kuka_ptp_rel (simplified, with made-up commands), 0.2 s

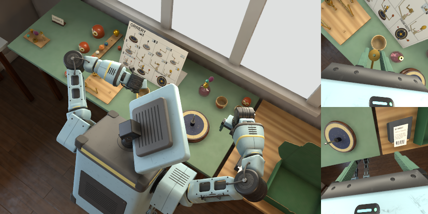R joints -2 133 31 106 127 -79 33, 447 -339 301, -1 0 -100, 0 -100 0, 110. L joints 136 47 -106 128 -102 93 115, 458 239 208, 36 27 -89, 58 -81 0, 31. Torso joints 434. Base. Camera -227 -344 1635, 40 25 -88, 55 -83 2

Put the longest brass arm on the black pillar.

R: PTP_REL {A1 -0.39, A2 0.02, A3 -0.10, A4 0.04, A5 -0.11, A6 0.27, A7 0.00}
L: PTP_REL {A1 -1.20, A2 -7.19, A3 1.40, A4 -1.92, A5 -0.17, A6 -1.94, A7 -0.84}
L: GRIP(0.0)
SET_torso({t1 1.6})
